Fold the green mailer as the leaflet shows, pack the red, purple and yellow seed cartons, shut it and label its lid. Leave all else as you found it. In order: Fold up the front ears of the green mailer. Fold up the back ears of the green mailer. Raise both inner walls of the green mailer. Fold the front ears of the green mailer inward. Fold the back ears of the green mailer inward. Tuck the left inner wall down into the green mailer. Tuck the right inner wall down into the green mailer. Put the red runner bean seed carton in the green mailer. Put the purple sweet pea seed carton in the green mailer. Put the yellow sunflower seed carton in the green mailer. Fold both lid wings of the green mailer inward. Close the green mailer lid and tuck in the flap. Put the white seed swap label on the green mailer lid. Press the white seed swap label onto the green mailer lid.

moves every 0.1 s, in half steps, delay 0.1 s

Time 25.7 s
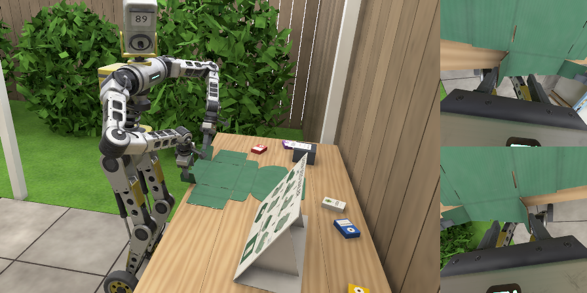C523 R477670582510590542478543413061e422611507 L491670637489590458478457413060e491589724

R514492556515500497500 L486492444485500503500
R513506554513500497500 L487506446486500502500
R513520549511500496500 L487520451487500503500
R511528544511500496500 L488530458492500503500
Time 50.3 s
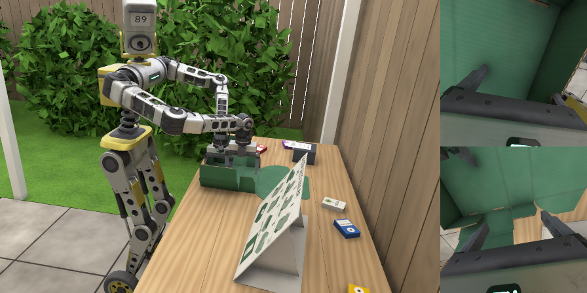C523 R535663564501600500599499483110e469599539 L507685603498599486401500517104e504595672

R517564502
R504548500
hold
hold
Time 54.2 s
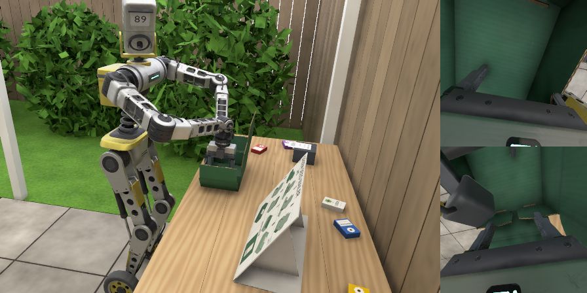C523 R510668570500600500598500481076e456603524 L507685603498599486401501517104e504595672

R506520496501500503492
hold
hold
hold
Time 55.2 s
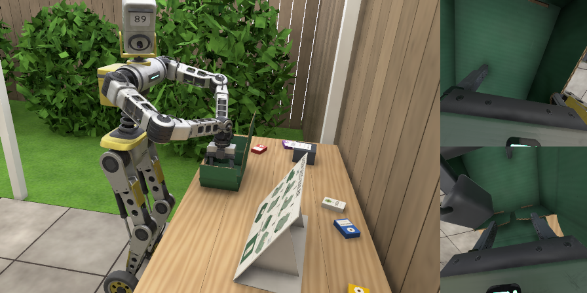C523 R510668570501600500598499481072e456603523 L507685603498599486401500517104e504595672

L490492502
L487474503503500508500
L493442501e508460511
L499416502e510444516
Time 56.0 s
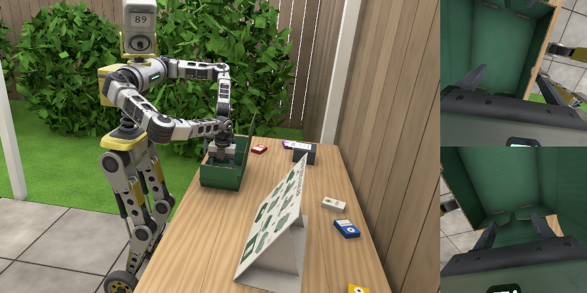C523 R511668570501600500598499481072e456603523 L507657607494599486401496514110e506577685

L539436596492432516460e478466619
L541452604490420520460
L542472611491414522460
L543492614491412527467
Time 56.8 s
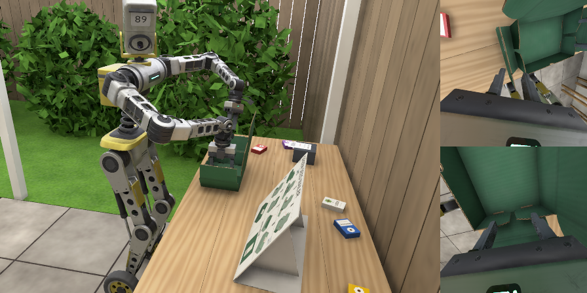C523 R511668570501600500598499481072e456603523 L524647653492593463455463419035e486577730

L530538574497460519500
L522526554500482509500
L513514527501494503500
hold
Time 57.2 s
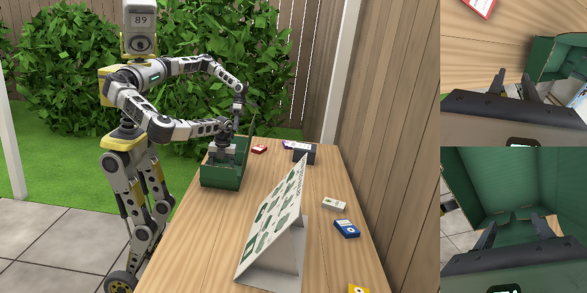C523 R511668570501600500598499481072e456603523 L529654668491591458482458411035e482580735

hold
hold
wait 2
L504504496
hold
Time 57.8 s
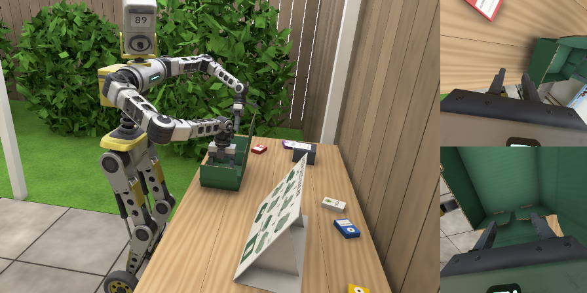C523 R511668570501600500598499481072e456603523 L529654668491591459482458411035e483580734

hold
hold
L498526490
L494548477500498500525
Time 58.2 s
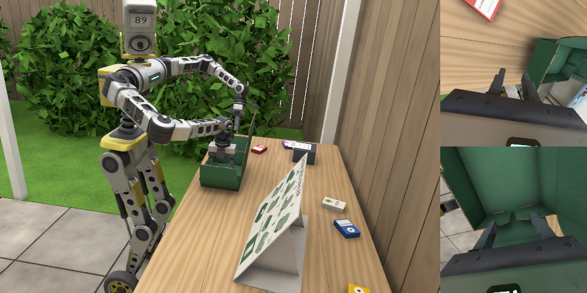C523 R511668570501600500598499481072e456603523 L529655667492591459482458411035e483581734

L491546460496498500500e519510480
L489528443493500501500
L487504424492500503500
L486484412492500503500
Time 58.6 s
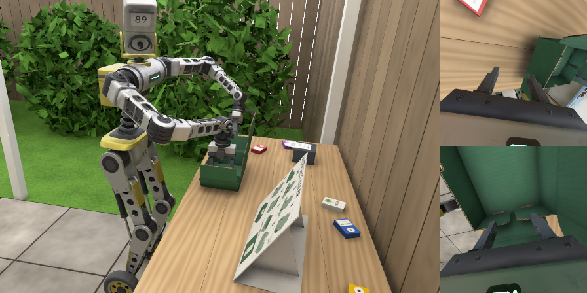C523 R511668570501600500598499481072e456603523 L527663657491589455483455413060e488583728

L484482407493500501500
L484492407495500502500
L485506414e536498447
L487516424
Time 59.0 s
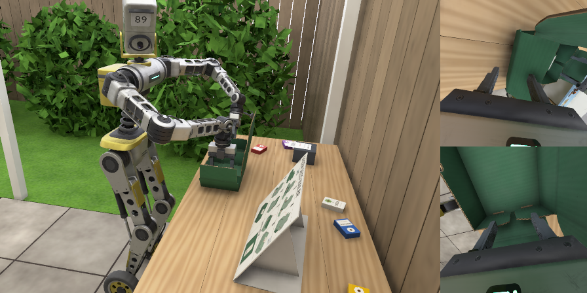C523 R511668570501600500598499481072e456603523 L523660637490587451484450415060e495583719

L490526436505500498500
L492534449511500496500
L498538468519500489500
L505540482526498480506
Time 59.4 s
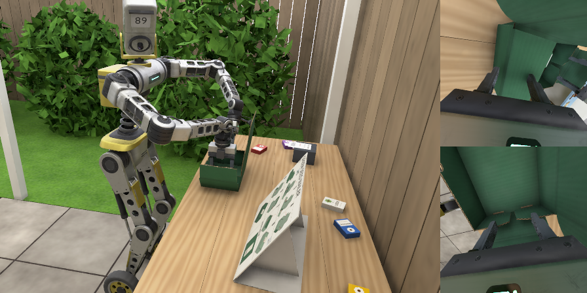C523 R511668570501600500598499481072e456603523 L521666624492590456483456412060e501583706

L509542491529496470500
Re499508506 L511546496529496465500e516492437
Re499506506 L513538502525494463500e511506447
L513534505523492464490e506526462
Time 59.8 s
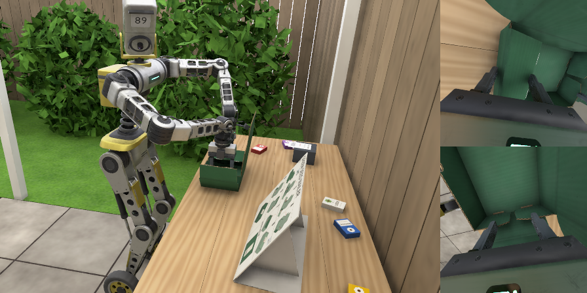C523 R511668570501600500598499481072e456603524 L522674623515596476477480405066e505581693

L512528506517492466500e503530472
L513522509514494469481
L512514511510496476500
L509510509505496482488e498520499
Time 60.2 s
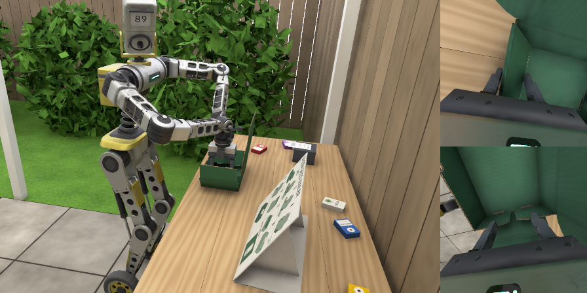C523 R511668570501600500598499481072e456603524 L524679625539591489479497402045e505586688

Le497518505
hold
L504504500502500501500
hold
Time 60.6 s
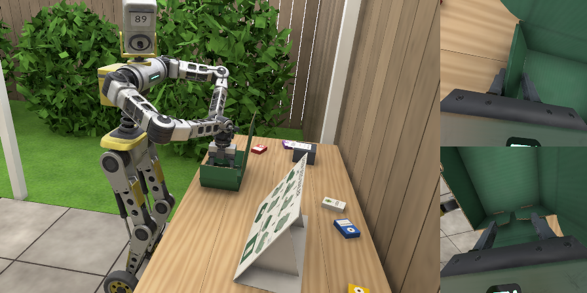C523 R511668570501600500598499481072e456603524 L525679626545589491481499402034e505588689

hold
hold
L504506504500500500490
L505508507500500500490
L504510506499500502479
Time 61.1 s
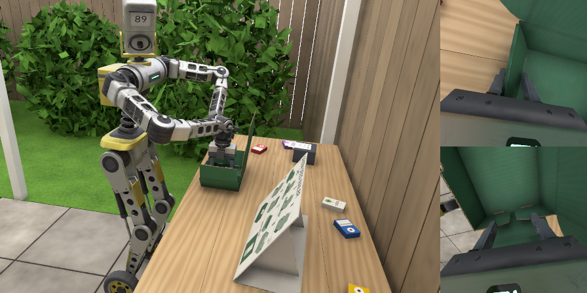C523 R511668570501600500598499481072e456603524 L525680627545589491481500402026e505588689

L505510507
L501512503
L503514504
L503518504
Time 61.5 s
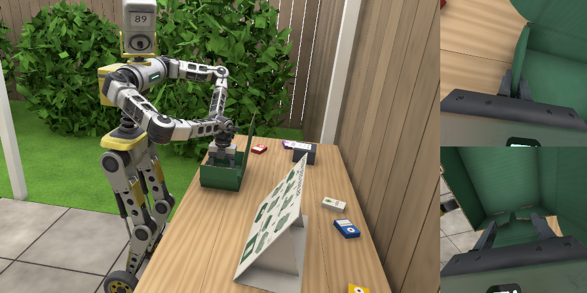C523 R511668570501600500598499481072e456603524 L525680628545589491481499402011e505589691

L503522504
L503526504
L501530503e496524498
L501534503e494532504
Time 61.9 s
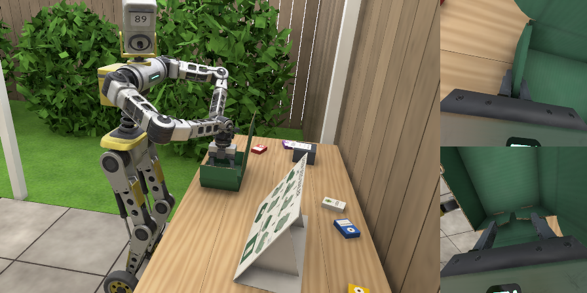C523 R511668570501600500598499481072e456603524 L525682628545589491481500402010e504591691

L501536503e493534505
L501534503
hold
hold
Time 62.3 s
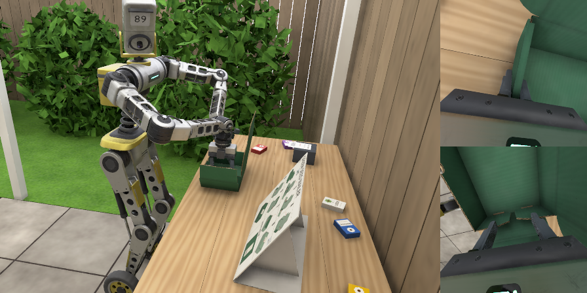C523 R511668570501600500598499481072e456603524 L525683628544589491481500402009e504593692

R501500498 L504520502
R501478498501504503464 L504512502
R504452500506524501500 L504510502
R503434504512544499500e493474483
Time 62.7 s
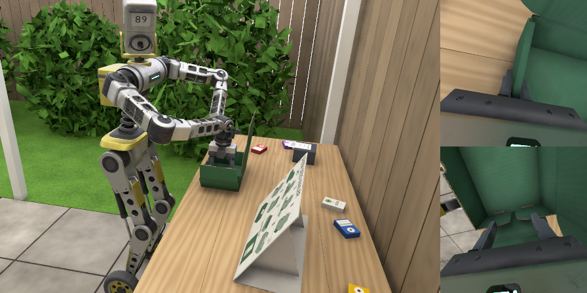C523 R511664570500600501597500478055e456602523 L525683628543590492481500402009e504593692

R502420501515560501500e488468476
R501410494521570504500
R496426469524574506500
R489454438524578510500
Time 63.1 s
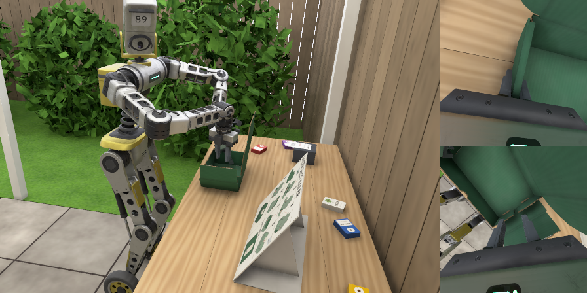C523 R511646569503599514577507436036e451596516 L525683628543590491481499402009e504593692

R484492420525578513500
R483522415526576515500
R482536412526574520500
R484538413523568521500
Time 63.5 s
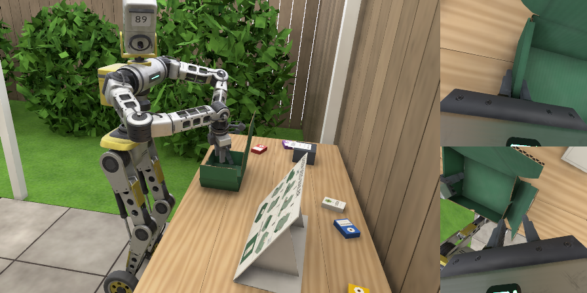C523 R507645551506595530527528408036e436597507 L525683628543590491481500402009e504593692

R484536420520558519500
R486532430517546515500e463498485
R490524445511526510500 L504510502
R493518461
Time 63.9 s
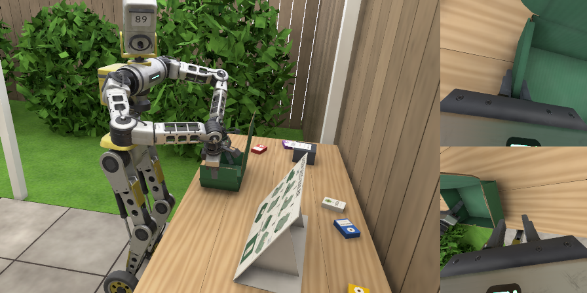C523 R504652535508591541484542411036e428598504 L525683628543590491481500402009e504593692

R497512480
R499504493498500499500
hold
hold
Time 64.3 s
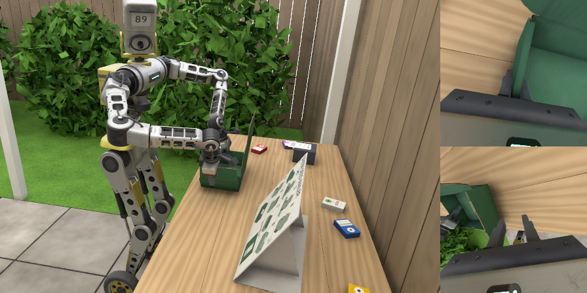C523 R503654531508591541483542411036e427598503 L525683628543590491481499402009e504593692

hold
hold
R502500501
R501498503
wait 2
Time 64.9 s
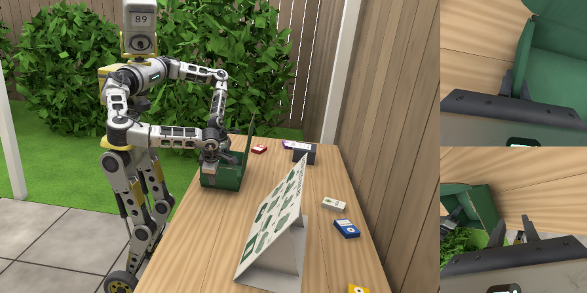C523 R503654531508591541483542411036e427598503 L525683628543590491481499402009e504593692

hold
R504528506
R506554519502502501525
R510550539504502500500
R512528556507500499500
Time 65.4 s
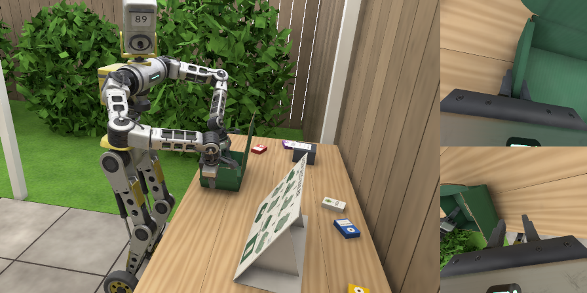C523 R503661534508590542482543411053e429601505 L525683628543590491481499402009e504593692

R516502575508500497500
R518482588508500497500
R518482592507500499500
R520492593e535510520
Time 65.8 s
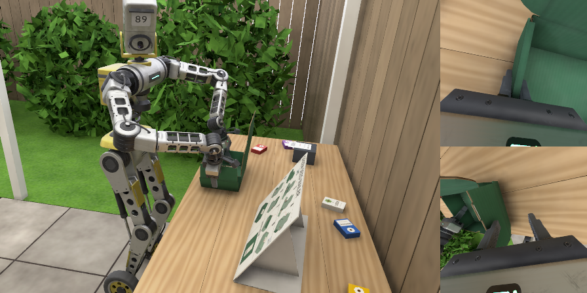C523 R507660551509588547483548414061e433605508 L525683628543590491481499402009e504593692

R519506586503500499500e538508522
R516514575
R512524560495500502500
R510532550488500501500
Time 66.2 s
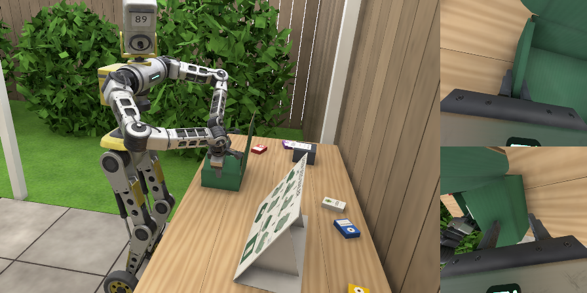C523 R510662569510587548483549415060e441607513 L525683628543590491481499402009e504593692

R511536535479500496500
R511542519469500491506
R511544505461502485500
R511546501460504477503
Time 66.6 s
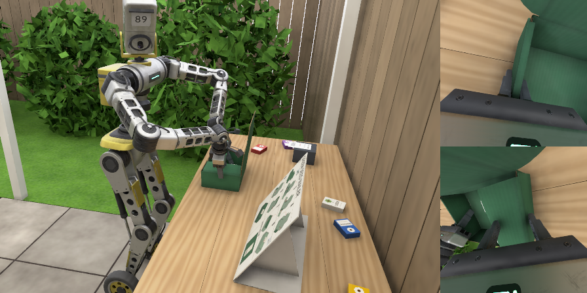C523 R512669575514594531484533407066e447609518 L525683628543590491481499402009e504593692

R510538494463506475500
R507532490466508474491
R508528488472508475500
R506524488478506478490
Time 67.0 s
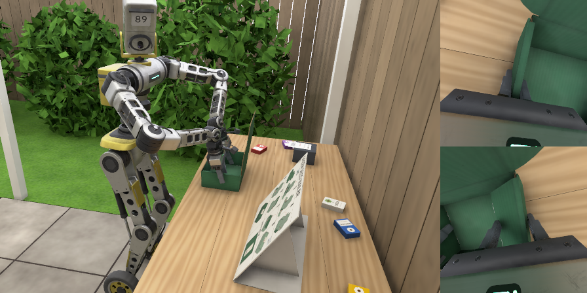C523 R514677574533594504484510402056e447612520 L525683628543590491481500402009e504593692

R504516484482506482500
R503512486487504487488
hold
R504504497498500499497
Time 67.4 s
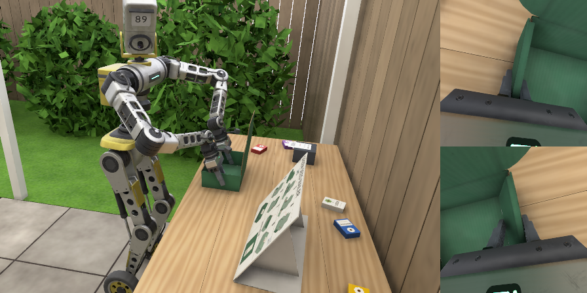C523 R515680571544589492481500402034e446614521 L525683629543590492482500402009e504593692

hold
R503502499
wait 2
R502504496500500500490
R501506494500500500490
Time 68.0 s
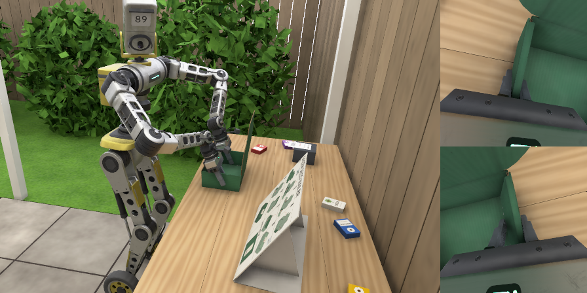C523 R515680570544589491481500402027e446614521 L525683629543590492482500402009e504593692

R499508493500500500490
R498512490497500501490
R499516488496500503490
R499518488496502503490
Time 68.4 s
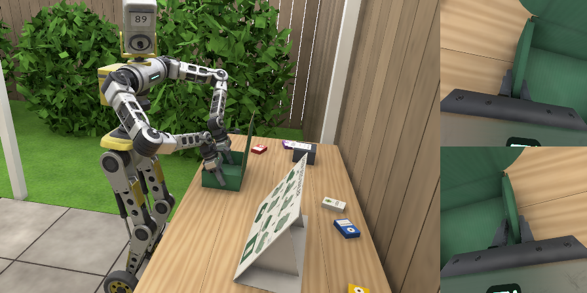C523 R515680570545589493481502402022e445614520 L525683629543590492482500402009e504593692

R499522488495502502490
R499526488494500504490
R498534490
R498544490e504508509
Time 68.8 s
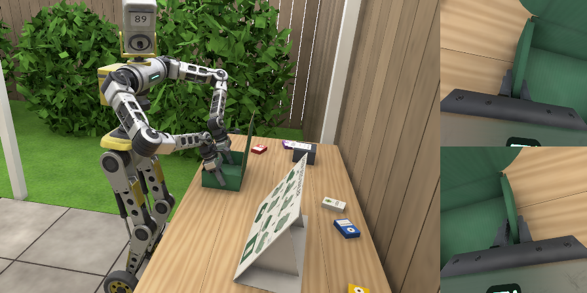C523 R514680569546589493481502402018e444614519 L525683629543590492482500402009e504593692

R498550490
R497550492
R496540494498502504493
hold
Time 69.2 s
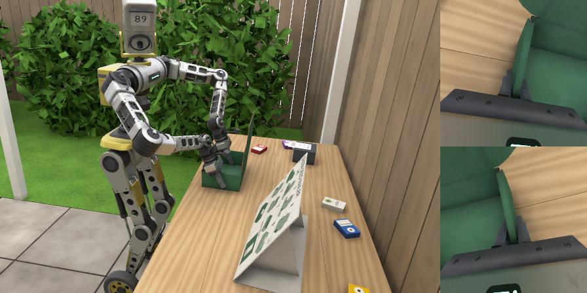C523 R515683568546589492481501402014e445614520 L525683629543590491482500402009e504593692

R497534496498500504500
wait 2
R497538496498500504500
R497542496
R497544496
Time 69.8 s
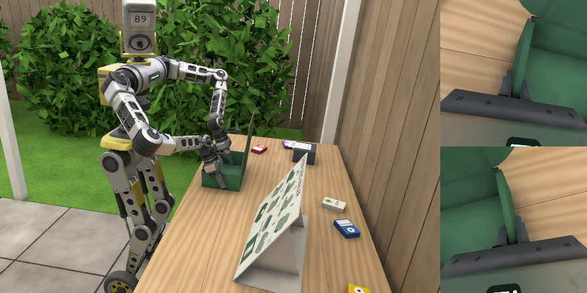C523 R515683568546589492481501402013e445614520 L525683629543590491482500402009e504593692

hold
hold
R497528496
R497516496
R497506496
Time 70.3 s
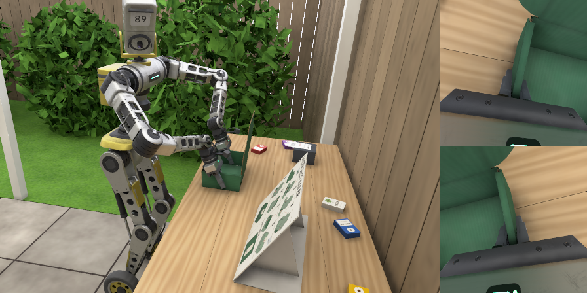C523 R515683568546589492481501402012e445615520 L525683629543590491482500402009e504593692

R497500496498500504490
R498498499499500502494
R500498500498500499495
hold
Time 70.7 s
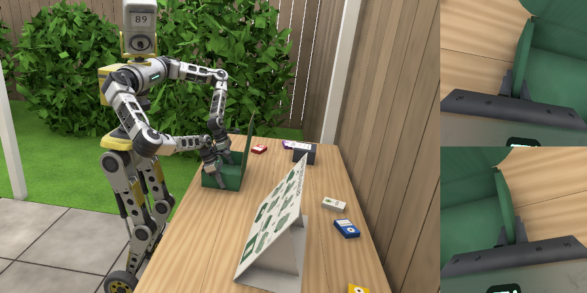C523 R514683568544589491481500402009e445614520 L525683628543590491481500402009e504593692

R502498501500500500500
hold
R502502501
R502510501
R502518501
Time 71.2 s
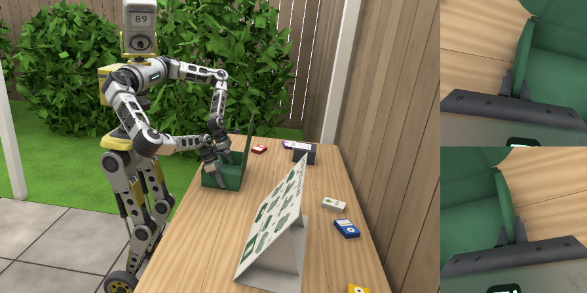C523 R514683568544589491481500402009e445614520 L525683628543590491481500402009e504593692

R502522501
R500528500
hold
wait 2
R500530500500500500509
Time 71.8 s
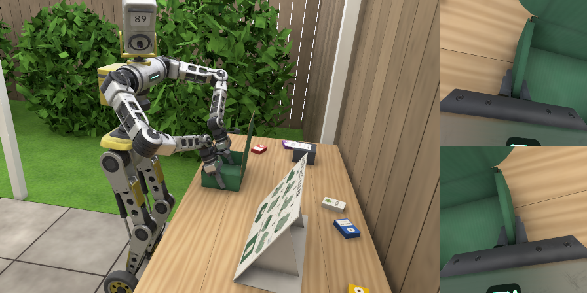C523 R514683568544589491481500402009e445615520 L525683628543590491481499402009e504593692

hold
R502530501
R502530501
hold
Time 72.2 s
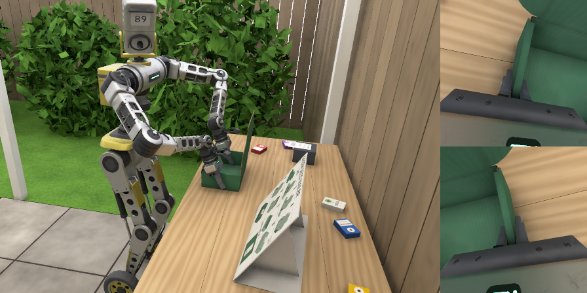C523 R514684568544590491481499402010e445615521 L525683628543590491481499402009e504593692

hold
R502530501
hold
hold
R502512501 L505504498
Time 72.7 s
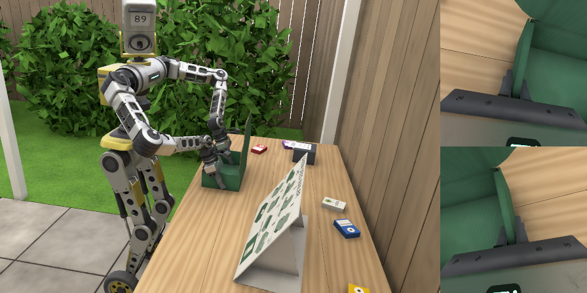C523 R514684568543590491481500402010e445615521 L525683628543590491481500402009e504593692

R502496501501500498530 L508498497501502498531
R502488501e501490494 L510492498
R501480498500500500500 L504482500500500500500
R494458499502500519500 L494458504504500518500
